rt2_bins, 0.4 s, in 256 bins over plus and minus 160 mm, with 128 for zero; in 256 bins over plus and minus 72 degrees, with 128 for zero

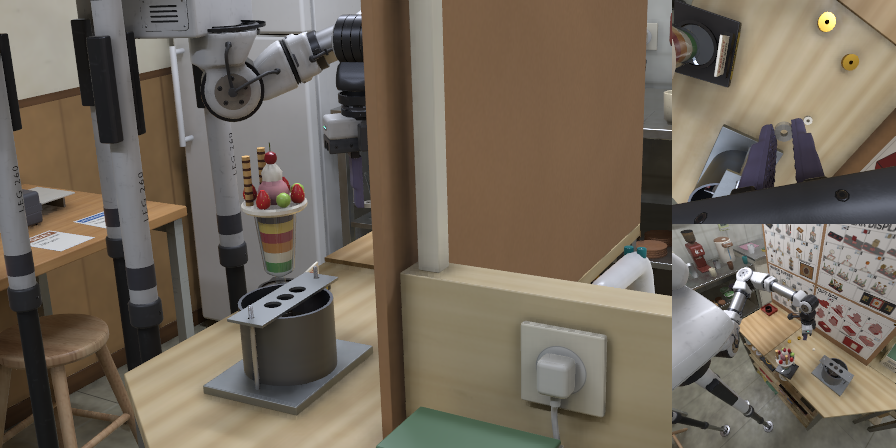R 570 -224 178, 0 0 -100, 83 56 0, 16. Base. Camera 1065 -1463 551, -39 87 -29, 92 39 -6

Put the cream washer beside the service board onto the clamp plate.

0 116 55 145 128 128 137 229 128 128 128
